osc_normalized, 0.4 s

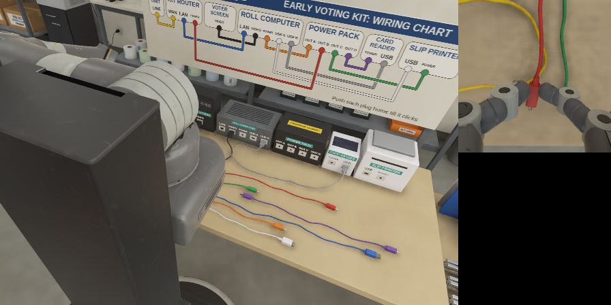R 463 486 57, 3 6 -100, -100 9 -2, 7, tips 0 -17 176, 30 96 175, 0 14 178, -30 101 174. Base. Camera -259 -245 775, 71 25 -66, 38 -92 6

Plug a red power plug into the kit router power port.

[0.136, -0.277, 0.190, 0.024, 0.019, -0.345, 1.00, 0.000, 0.000, 0.000, 0.000, -0.007, 0.004, 0.000, 0.000, 0.000, 0.000, -0.015, 0.007, 0.000, 0.000, 0.000]
